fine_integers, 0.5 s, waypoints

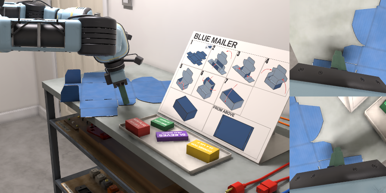R 529 -196 27, 24 -11 -97, -40 -92 0, 0. L 676 146 27, 23 -10 -97, -39 -92 0, 0. Base. Camera -31 -1264 486, 48 81 -35, 86 -51 0
52877,-19636,2706,29971,-6194,3931,0,67631,14552,2726,30026,-6145,3826,0,0,0,0

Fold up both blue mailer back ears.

53311,-18777,1118,29974,-6198,3960,11,67265,13672,1018,30028,-6151,3857,31,-3,1,0
